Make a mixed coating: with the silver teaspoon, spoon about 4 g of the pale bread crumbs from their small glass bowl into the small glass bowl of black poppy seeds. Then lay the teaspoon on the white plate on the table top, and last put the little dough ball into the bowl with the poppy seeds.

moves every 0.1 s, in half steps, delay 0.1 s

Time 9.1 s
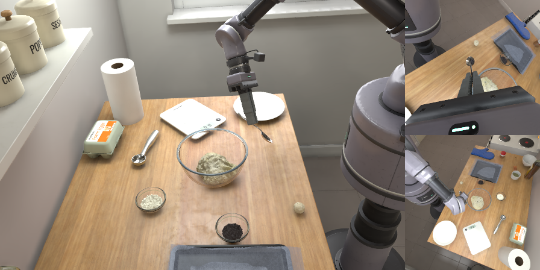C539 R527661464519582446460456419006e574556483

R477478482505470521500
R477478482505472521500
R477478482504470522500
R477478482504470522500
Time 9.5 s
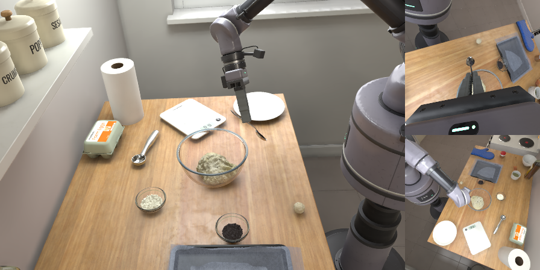C539 R522657460517587453484455412006e575552477

R476480481504470519500
R474482482504470519500
R474484482505470521500
R476482481504468522500
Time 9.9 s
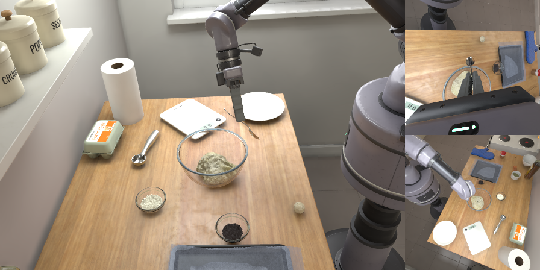C539 R517653456513590459512458410006e576551473

R476482481504468519500
R474486482504468519500
R473488480504468519500
R475486479506468518500
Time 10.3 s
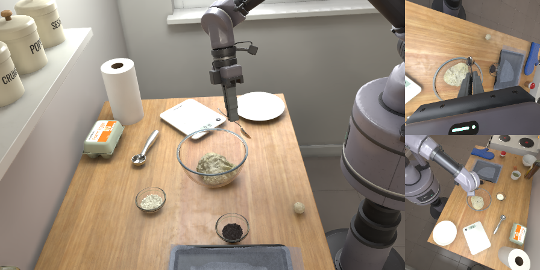C539 R511649452509593465540465415006e576550469

R475486479506470518500
R473488480505468516500
R473490480505468516500
R472492479506468518500
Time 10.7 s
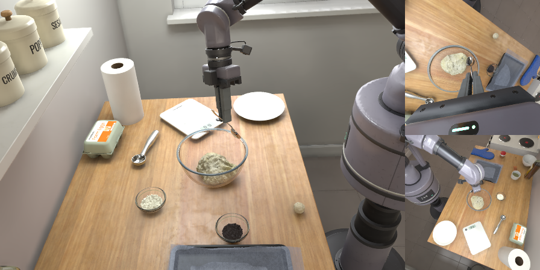C539 R505647447505595471563475427006e576550465

R472492479506468518500
R473492477505468516500
R472494479505466516500
R472496479507466517500
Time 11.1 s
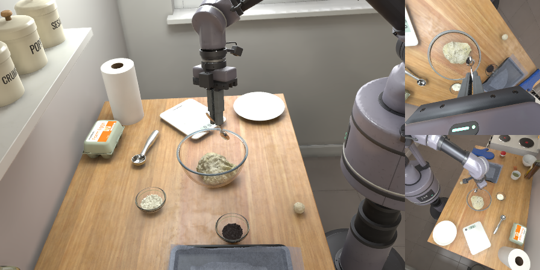C539 R499645442498597475584488447006e575551461

R472496479507468517500
R472496479506468515500
R471498477508466514500
R471502477508466514500
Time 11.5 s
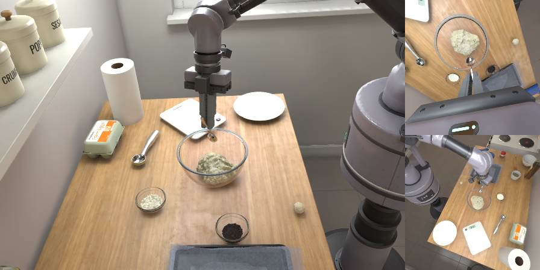C539 R493644438494598479594499467006e573554458

R471502477508468514500
R471504477509468516500
R471504477509466516500
R471506477508466514500
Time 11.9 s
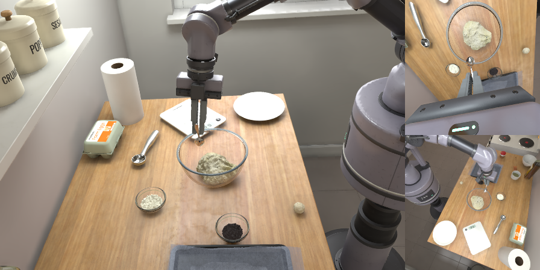C539 R486645432487598484599512496006e571557454

R471510477508466514500
R469512475510466513500
R469514475510468513500
R469516475510468513500
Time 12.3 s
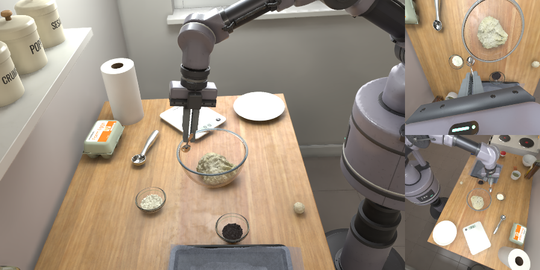C539 R480647427483598487596520520006e568562450

R469518475510466513500
R471522477511466512500
R469526475511468512500
R469532475511468512500
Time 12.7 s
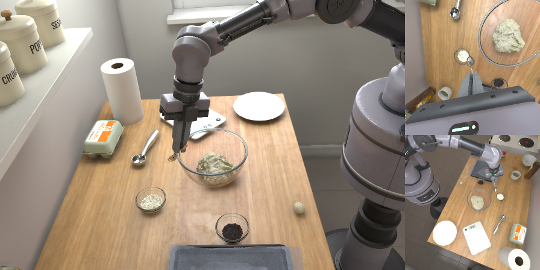C539 R473652421477597490584525548006e564569446

R469540475512468509500
R471550477512468509500
R473566477512470509500
R476574481510474507500
